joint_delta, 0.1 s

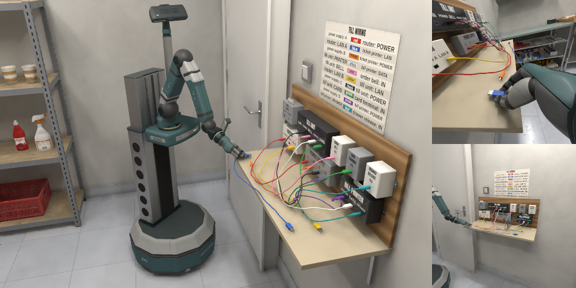R joints 11 23 136 -40 66, 591 -68 892, 68 42 -60, 53 -85 0, 2, tips 16 35 124, 16 60 126, 6 44 67. Torso joints 539. Base. Camera 1376 -1411 1664, -53 74 -41, 82 56 -3

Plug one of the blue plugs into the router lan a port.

R500478498526498498t499524490i504476490m500500497 B500500500
